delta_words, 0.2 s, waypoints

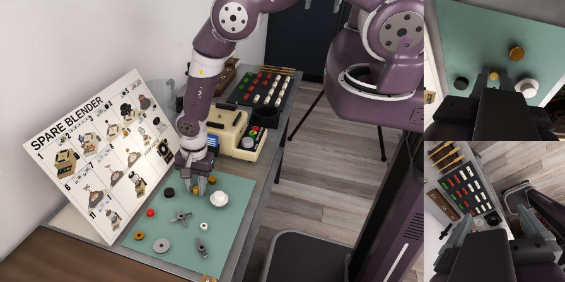R 398 262 1195, 0 100 1, 82 0 -58, 94. L -48 614 627, 1 100 0, 94 -1 -35, 28. Base. Camera 632, 0 58 81, 100 1 0

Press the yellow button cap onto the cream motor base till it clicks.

R right 0 L right 0 tipaway 0 B500500500
